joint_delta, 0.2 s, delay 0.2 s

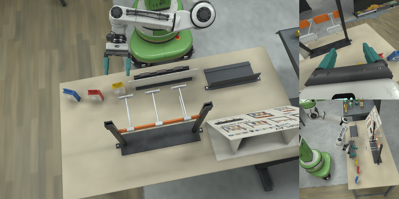R joints -14 56 102 120 10 -94 94, 736 -337 992, 87 -24 -42, -25 -97 3, 82. Torso joints 538. Base. Camera 1240 -251 1842, -38 3 -92, 19 98 -5

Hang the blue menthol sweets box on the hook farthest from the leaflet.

R635445506388600521459500
